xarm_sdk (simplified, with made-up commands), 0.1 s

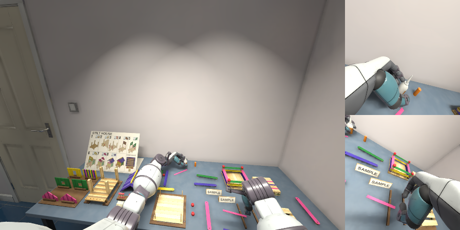R 784 112 79, 4 -9 -99, 97 23 2, 6, tips 24 39 133, 27 77 135, 9 54 93. L 899 587 39, 58 -64 -50, -74 -67 0, 42, tips 22 -27 153, 30 -89 155, 6 -89 154. Base. Camera 172 62 713, 71 64 -30, 67 -74 0
right.set_servo_cartesian([784.2, 112.4, 78.8, 178.9, 5.7, 103.5])
right.set_gripper_position(43)
right.move_thumb(24.4, 39.2, 133.3)
right.move_index(26.6, 77.2, 135.3)
right.move_middle(8.6, 54.2, 92.9)
left.set_servo_cartesian([899.5, 587.3, 38.6, -179.7, -60.1, -48.3])
left.set_gripper_position(300)
left.move_thumb(21.8, -26.5, 153.2)
left.move_index(29.6, -88.6, 154.7)
left.move_middle(6.0, -89.3, 154.4)
base.move(0.0, 0.0, 0.0)

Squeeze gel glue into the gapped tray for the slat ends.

right.set_servo_cartesian([784.0, 112.5, 79.0, 178.9, 5.7, 103.5])
right.set_gripper_position(42)
right.move_thumb(24.3, 39.0, 133.6)
right.move_index(26.8, 77.6, 135.4)
right.move_middle(8.6, 54.1, 93.0)
left.set_servo_cartesian([899.5, 587.1, 38.5, -179.7, -60.1, -48.2])
left.set_gripper_position(269)
left.move_thumb(21.8, -29.5, 153.2)
left.move_index(29.6, -84.6, 154.7)
left.move_middle(6.0, -86.3, 154.4)
